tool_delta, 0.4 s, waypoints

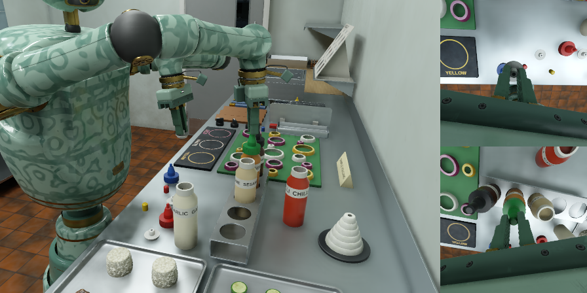R 92 287 796, 7 100 1, 17 0 -99, 15. L -102 323 872, 17 98 -9, -43 -1 -90, 13. Base. Camera 1387, 1 39 92, 100 -2 0

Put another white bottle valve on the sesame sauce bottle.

R501499507500500500492 L500500500500500500496 B500500500
